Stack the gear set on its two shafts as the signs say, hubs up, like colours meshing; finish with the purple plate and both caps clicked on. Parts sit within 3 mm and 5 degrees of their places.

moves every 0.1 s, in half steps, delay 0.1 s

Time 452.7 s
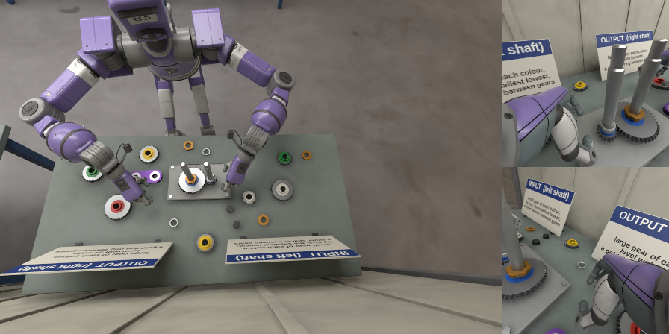C569 R414719307527596511536500407026t516519607i516575608m506544574r490540566e330683367 L486718322451587504509500600026t516482606i516424607m506456574r490460566e542690412

R400502465493506521500
R401504466492504519500
R401504466492504519500
R404504467494506518500
R411502469494506518500
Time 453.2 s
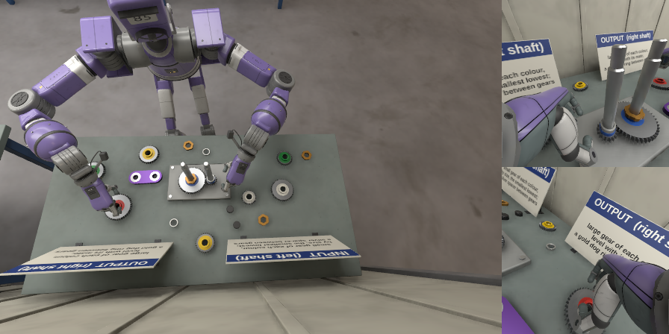C569 R388720297511599504532500405028t516517607i516576608m506544575r490540566e323681373 L486718322451587504509500600026t516482606i516424607m506456574r490460566e542690412

R429502475494504515500
R459502487
R483502495
hold
R502500499
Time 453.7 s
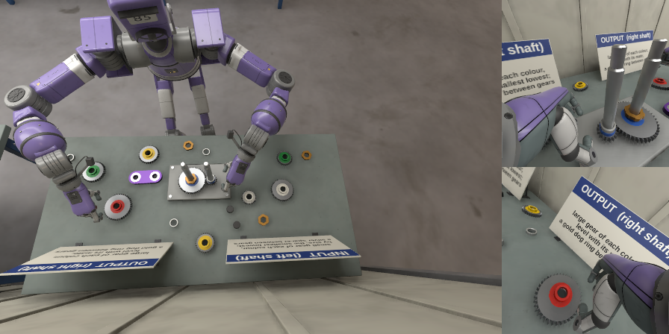C569 R378720294504600501530500405028t516517607i516576608m506544575r490540566e321681375 L486718322451587504509500600026t516482606i516424607m506456574r490460566e542690412

hold
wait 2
R521518507500500503500
R538536513e511504488
R544550513
R534548511500502500500
